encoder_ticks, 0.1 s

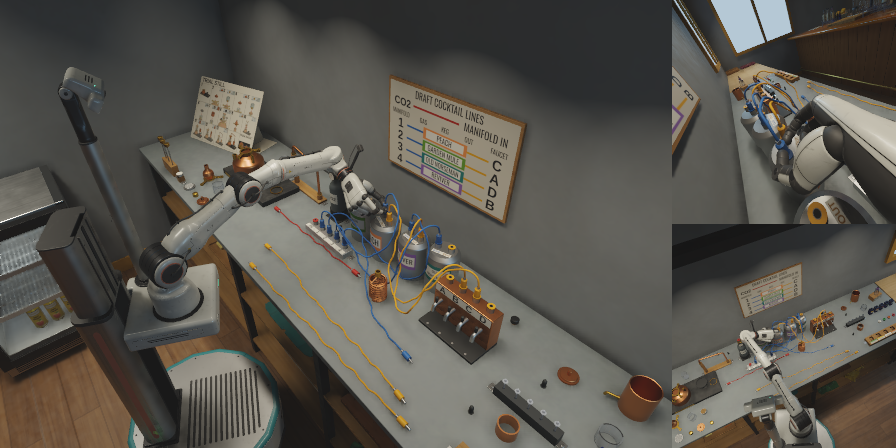R joints -31 64 40 -95 106 135, 853 187 1006, 74 -28 -61, -33 -94 2, 3, tips 25 50 155, 26 83 157, 9 64 89, -14 61 79, -32 59 72. Torso joints 495. Base. Camera 430 -1166 2029, 13 78 -61, 98 -21 -6
1692,2773,2501,968,3257,3579,3,25,50,155,26,83,157,9,64,89,-14,61,79,-32,59,72,495,0,0,2048

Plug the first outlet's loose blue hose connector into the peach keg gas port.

1691,2771,2512,969,3254,3586,0,27,74,142,30,59,143,9,64,89,-14,61,78,-31,59,73,494,0,0,2048
